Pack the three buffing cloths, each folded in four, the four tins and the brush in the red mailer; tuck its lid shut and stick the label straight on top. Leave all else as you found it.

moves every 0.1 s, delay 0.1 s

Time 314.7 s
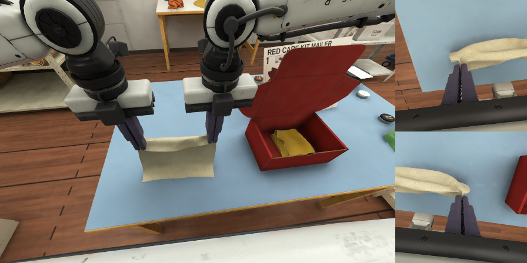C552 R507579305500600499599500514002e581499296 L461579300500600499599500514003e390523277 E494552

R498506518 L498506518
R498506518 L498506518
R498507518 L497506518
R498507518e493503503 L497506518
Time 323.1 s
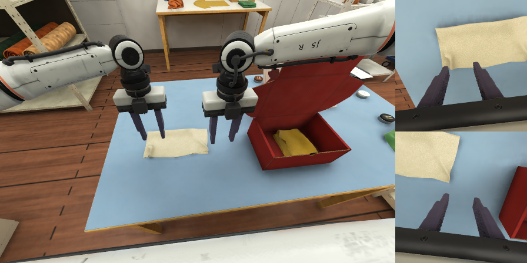C552 R519595314500600496599500513052e590509296 L463600322501599489599500514052e402534285 E494552

R525486493502501500500 L528504508504501500500
R528486494502501500500 L529504508504501500500
R530487495501502500503e528496479 L530504508504501500500
R530490496e527498479 L529505507
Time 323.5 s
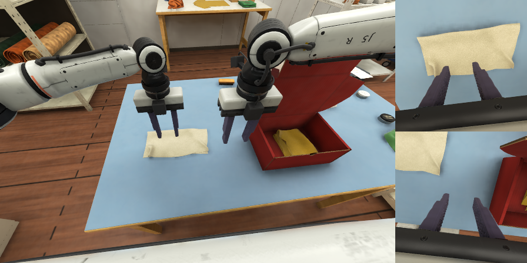C552 R530588311500600500599500512052e602507288 L475602325500600495599500513049e412535290 E494552

R529493497500501500500 L528505506502501500500
R531494498500501499500 L529506506502501501500
R534494499500502499500 L530508507502500501500
R536495500 L530509507502500501500
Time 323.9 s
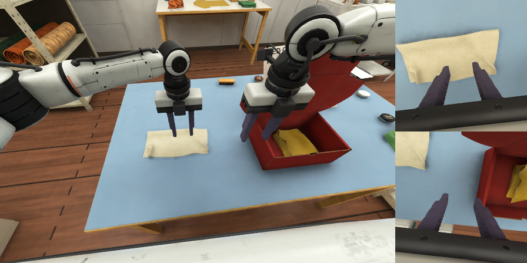C552 R543585310500600500600500509055e614509279 L488605328499600497599501511049e425536293 E494552

R536496500 L530510506502501501497
R534496500499501500500 L527509506
R530497501500502500503e515507480 L523508505501501501500e526500502
R522498501500501499500 L517506503501501501500
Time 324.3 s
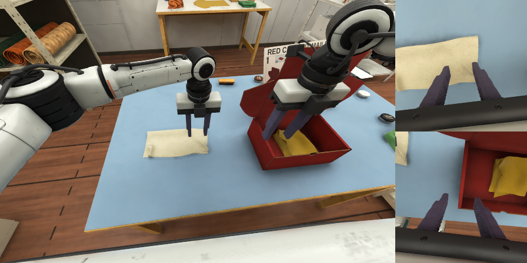C552 R559583310499600500600501508055e623514268 L500609331498600499599503511046e438538294 E494552

R514498500 L512503502
R507499500
hold
L500500501
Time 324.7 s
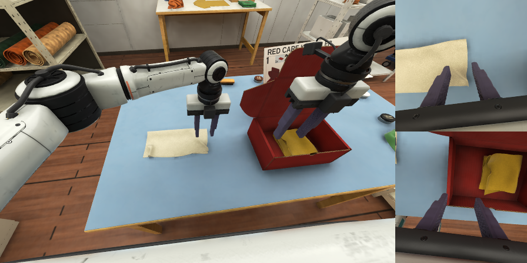C552 R564582310500600500600500507058e625515266 L504610332497600499599503510046e442538294 E494552

hold
hold
hold
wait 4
R500499500 L500510500
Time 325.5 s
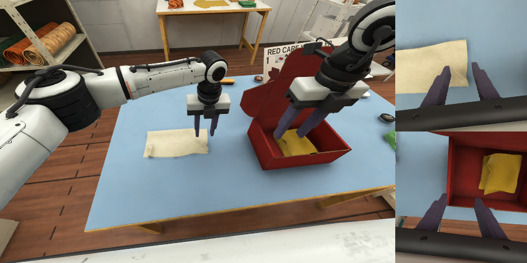C552 R564582310500600500600500507058e625515266 L504610332497600500599503510046e442538294 E494552

L500519500
R500500500 L500519500
L500513500
L500509500
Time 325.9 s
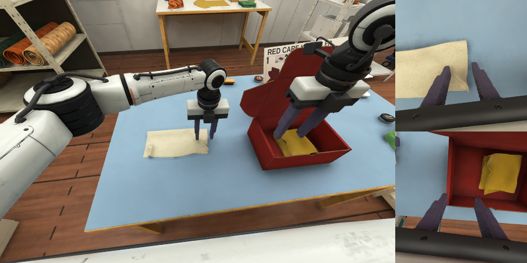C552 R564582310500600500600500507058e625515266 L504617332497600500599503510046e442542294 E494552

L500508500
L500506500
L500504500
L500503500
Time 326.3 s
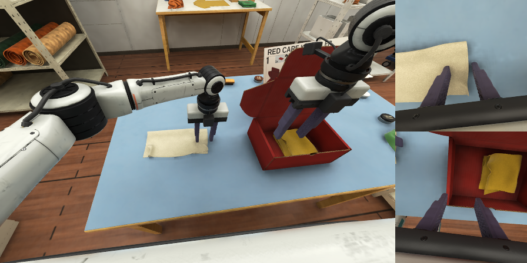C552 R564582310500600500600500507058e625515266 L504619332497600500599503510046e443543294 E494552

L500503500500500500496
hold
L499503500500500500492
L498503500
L498503499500500500496
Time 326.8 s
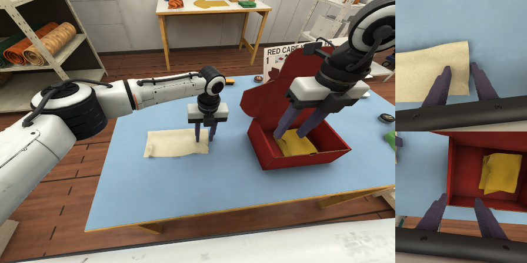C552 R564582310500600500600500507058e625515266 L504619332496600500599504510038e443543294 E494552

L497503499
L497503500500500500496
L497503500
L497503500500500499496
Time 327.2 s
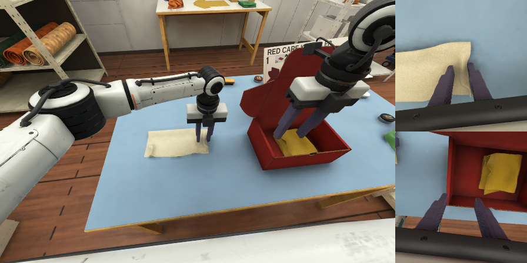C552 R564582310500600500600500507058e625515266 L503619332496600500599504510030e442543294 E494552

L496503500
L496504499499500500496
L496504499
L497504499500500500495
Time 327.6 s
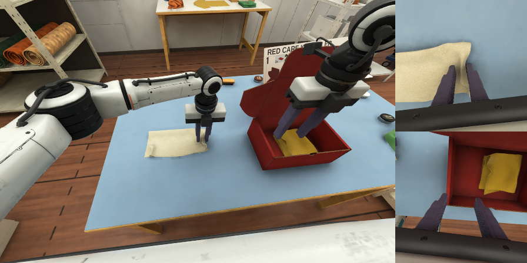C552 R564582310500600500600500507058e625515266 L502619332497600500599503509023e440543294 E494552

L496504499
L497504499499500500495
L496504499
L496504499500500500493
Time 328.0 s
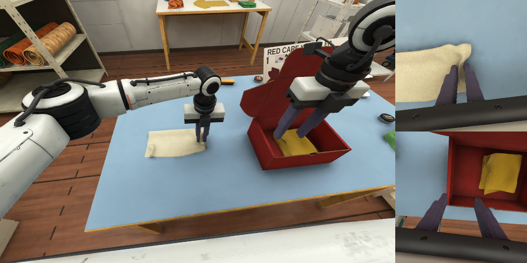C552 R564582310500600500600500507058e625515266 L501619332497600500600503509015e439543294 E494552

L495503499500499500493
L495503500
L495503500
L496502500
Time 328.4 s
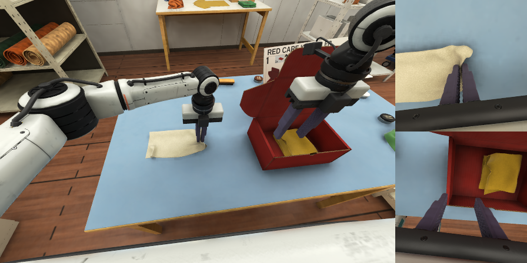C552 R564582310500600500600500507058e625515266 L500619332497600500599503510006e437543294 E494552

L497502500500500501495
hold
hold
hold
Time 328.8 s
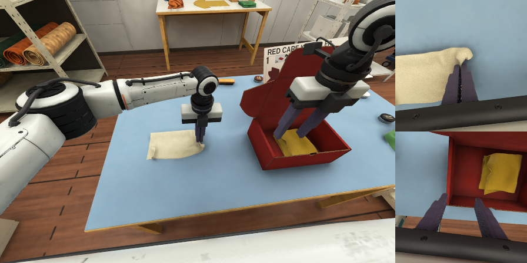C552 R564582310500600500600500507058e625515266 L499619331497600500599503510003e437543294 E494552

hold
L497497500500500498500
L495492499500500496500
L494486499500500494500e478493499
L493482499501500492500e472491498
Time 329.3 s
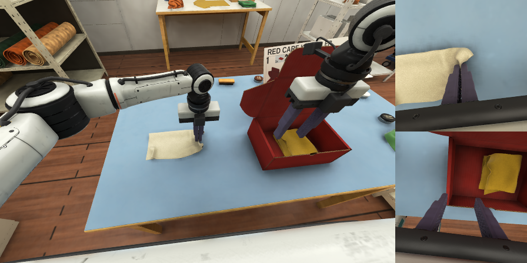C552 R564582310500600500600500507058e625515266 L498616331502600501599498510003e432542293 E494552

L492483499501500491500
L491485499500500491500
L490487499500500491500
L490489499501500492500
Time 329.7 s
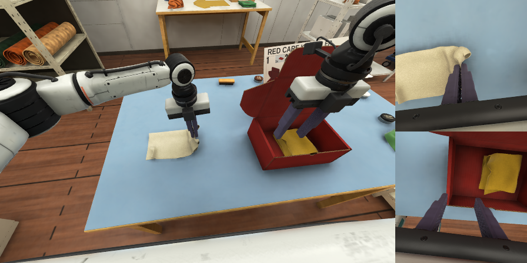C552 R564582310500600500600500507058e625515266 L494609331515599502598484510003e418540291 E494552

L488491498501500492500
L487492498501500491500
L486493498501500491500
L486494498500501492500
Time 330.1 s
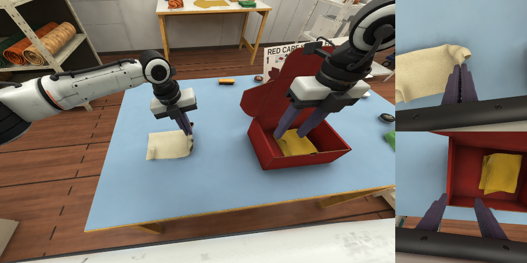C552 R564582310500600500600500507058e625515266 L488605330528596504595472510003e406542286 E494552

L486495498500501492500
L486497499501500491500
L485497498501500491500
L485497498501500492500
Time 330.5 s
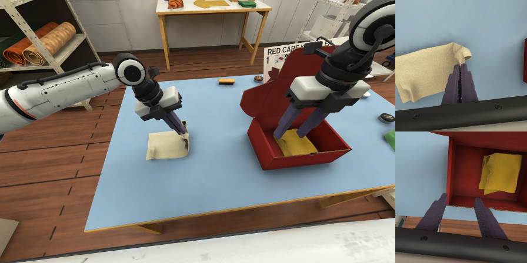C552 R564582310500600500600500507058e625515266 L482603329540591505591460508003e395545280 E494552

L485498498501500492500
L485498498501500491500
L485498499501500491500
L485499498501500491500
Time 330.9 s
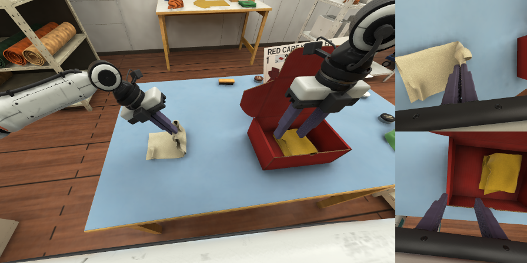C552 R564582310500600500600500507058e625515266 L475602328551585507585448508003e386548272 E494552

L486500498501500491500
L485501498501500490500
L485504498501500490500
L485505499501500490500e487506481
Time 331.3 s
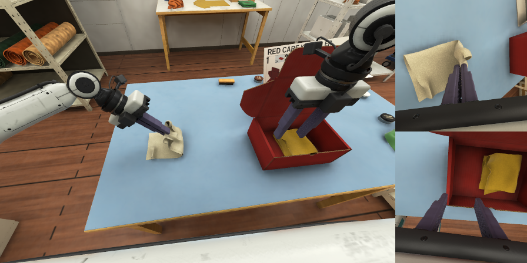C552 R564582310500600500600500507058e625515266 L469603327563577509577436507003e379552263 E494552

L487506499501500491500
L488507498501500491500
L489509498501500491500
L489512499501500491500
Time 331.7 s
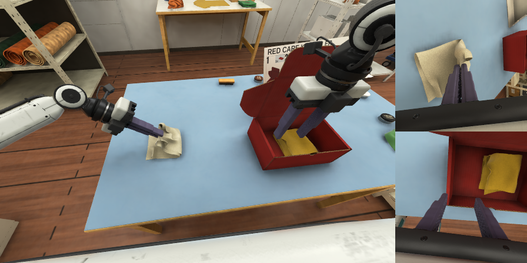C552 R564582310500600500600500507058e625515266 L463606327573568510567426505003e376555256 E494552

L491514499501500492500
L491516499501500493500
L493514499501500494500
L496511499500500496500
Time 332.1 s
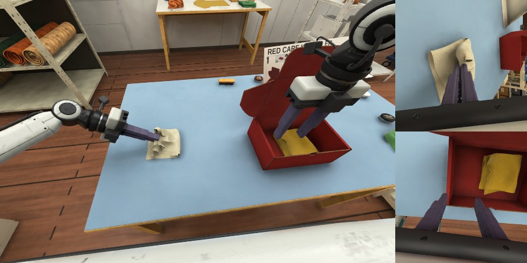C552 R564582310500600500600500507058e625515266 L459612326580559511559419504003e375560251 E494552

L498505500500499498500
hold
hold
hold
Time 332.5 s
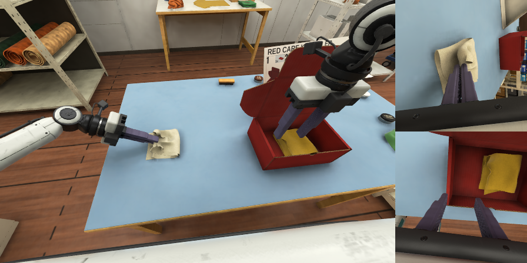C552 R564582310500600500600500507058e625515266 L459613326581558511557418505003e375561250 E494552

L502499500500501500516
L503497500500501500532
L504494500
L505492500500500500540
L505492500500500500522
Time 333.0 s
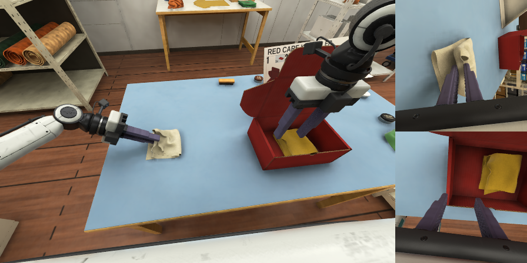C552 R564582310500600500600500507058e625515266 L460611326581558511558418504035e375561251 E494552

L505493500
L504495500
hold
hold
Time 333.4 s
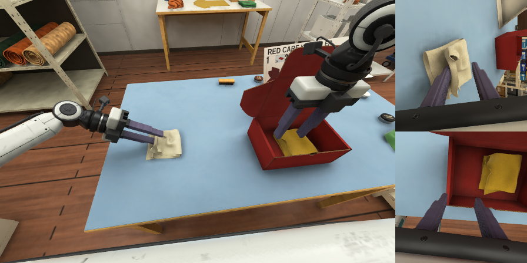C552 R564582310500600500600500507058e625515266 L462609326581558511558418504046e375560252 E494552

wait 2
L498500500500500502504
L496500500499500505507
L494501500498500508500
L492501499498500511511
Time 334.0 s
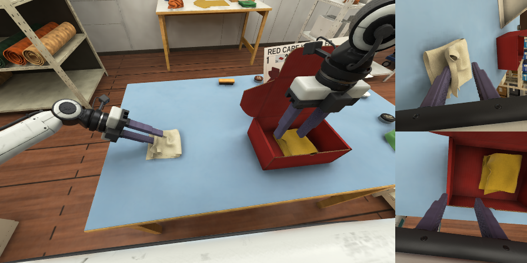C552 R564582310500600500600500507058e625515266 L461609326578562510562421505046e375558253 E494552

L490501499497500515500
L488501499497500517503
L489501499497501517500e503482514
L490501499497501517503
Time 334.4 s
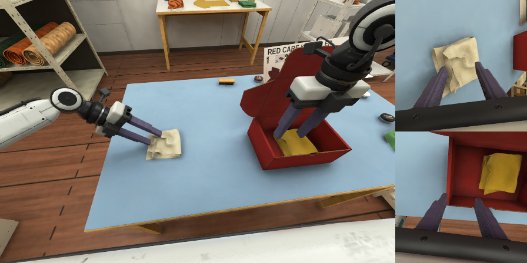C552 R564582310500600500600500507058e625515266 L456609326562578507577437508060e376551258 E494552

L492501499498500517500
L495502499499500516500
L497504500498500515500
L498505500498500516500
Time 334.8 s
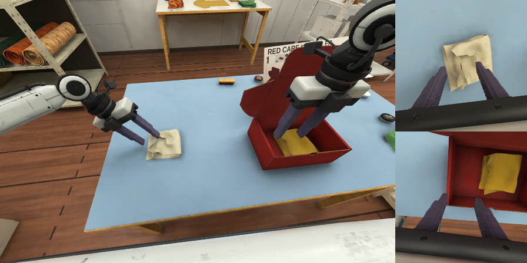C552 R564582310500600500600500507058e625515266 L453610325542591504590458509063e379547265 E494552

L499505500499500516500
L499505500499500516503
L499505500498500515500
L499505500499500513500
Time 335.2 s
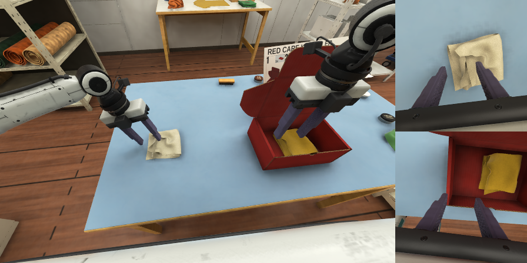C552 R564582310500600500600500507058e625515266 L453613325519598502598481510063e387544273 E494552

L499505500499500510500
L499504500499500507500
L497504500500500505500
L494503499500501503500
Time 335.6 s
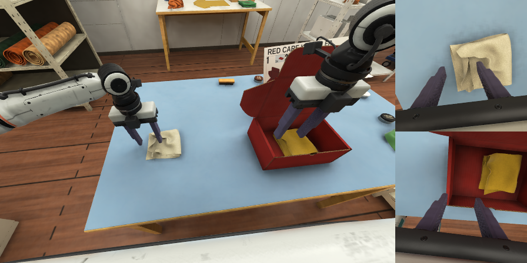C552 R564582310500600500600500507058e625515266 L452614325505600500599495510066e391543277 E494552

L490502498499501502500
L488502499500500502500
L488503499500500502500
L489503498
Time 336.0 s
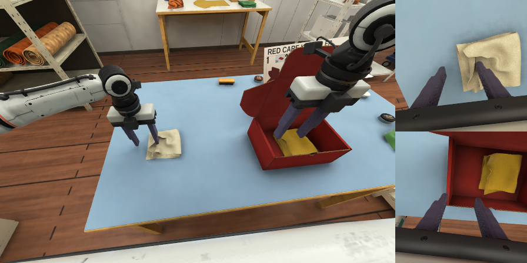C552 R564582310500600500600500507058e625515266 L448616325501600500600499510066e390543276 E494552

L490503499
L492504499
L495504499
L497504500
